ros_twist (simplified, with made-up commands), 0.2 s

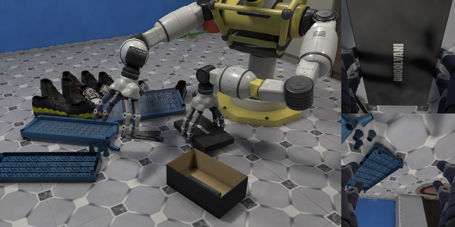R 1061 -269 235, 45 -6 -89, 14 99 0, 200, tips 29 -113 235, 29 113 234, -29 112 235, -29 -113 235. L 596 -57 63, 0 -1 -100, -92 38 -1, 191, tips 29 109 236, 29 -108 236, -29 -108 236, -29 108 236. Camera 1993 782 1022, -70 -54 -47, -61 79 0

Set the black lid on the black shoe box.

right_twist: {linear: {x: 0.000, y: 0.000, z: 0.000}, angular: {x: 0.00, y: 0.00, z: 0.00}}
right_gripper: {position: 0.200}
right_thumb: {thumb_x: 0.000, thumb_y: 0.000, thumb_z: 0.000}
right_index: {index_x: 0.000, index_y: 0.000, index_z: 0.000}
right_middle: {middle_x: 0.000, middle_y: 0.000, middle_z: 0.000}
right_ring: {ring_x: 0.000, ring_y: 0.000, ring_z: 0.000}
left_twist: {linear: {x: 0.026, y: 0.018, z: 0.201}, angular: {x: 0.00, y: 0.02, z: 0.04}}
left_gripper: {position: 0.177}
left_thumb: {thumb_x: 0.000, thumb_y: 0.000, thumb_z: 0.000}
left_index: {index_x: 0.000, index_y: 0.000, index_z: 0.000}
left_middle: {middle_x: 0.000, middle_y: 0.000, middle_z: 0.000}
left_ring: {ring_x: 0.000, ring_y: 0.000, ring_z: 0.000}
